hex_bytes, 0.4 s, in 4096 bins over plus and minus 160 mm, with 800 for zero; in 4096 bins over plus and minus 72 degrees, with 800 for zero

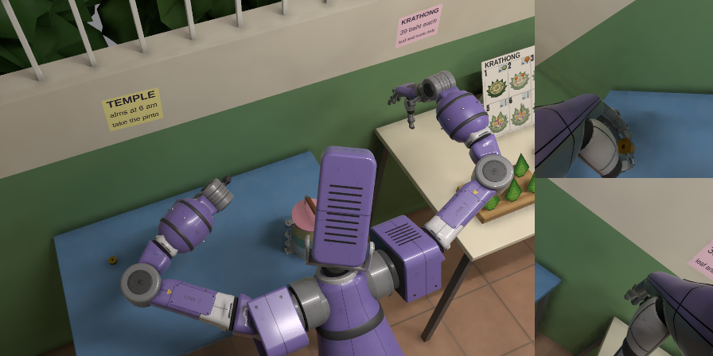R 397 1208 1205, 0 100 0, -40 0 92, 96, tips 15 -12 123, 21 106 124, 4 106 125, -13 107 122. L -256 1306 866, -1 100 1, 96 1 -28, 17, tips 15 -32 123, 24 -64 125, 5 -65 124, -10 -43 56. Base. Camera 1502, -2 79 62, 100 2 0

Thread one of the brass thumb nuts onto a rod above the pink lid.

80080080080080080000080080080080080080080080080080080080096DC0B6667FA8077A0F97800800800800800800800800800800800800800800800
